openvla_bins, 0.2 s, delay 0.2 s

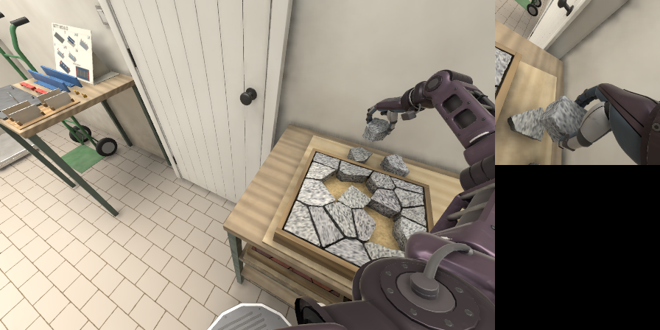R 437 -133 634, 19 59 78, -45 -66 60, 58, tips 13 2 105, 20 70 106, 6 75 106, -9 36 47, -18 35 42. Base. Head -22 48. Camera 560, 0 -67 -74

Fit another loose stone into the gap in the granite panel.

128 135 136 128 128 128 137 128 128 128 128 128 128 128 128 128 128 128 128 128 128 128 128 128 128 128 128
